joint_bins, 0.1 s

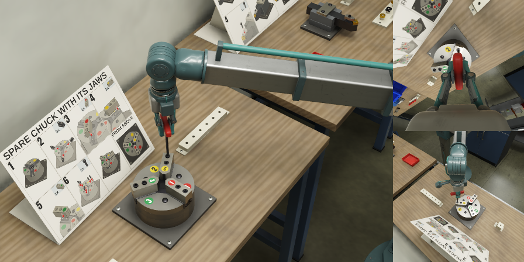R joints 55 97 200 200 0 -97 -107, 536 -701 236, 0 0 -100, -78 63 1, 14. Torso joints 687. Base. Camera 1376 56 1390, -55 -43 -72, -61 79 -1

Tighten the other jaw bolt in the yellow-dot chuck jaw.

128 128 128 128 128 129 105 0 128 128 128 128
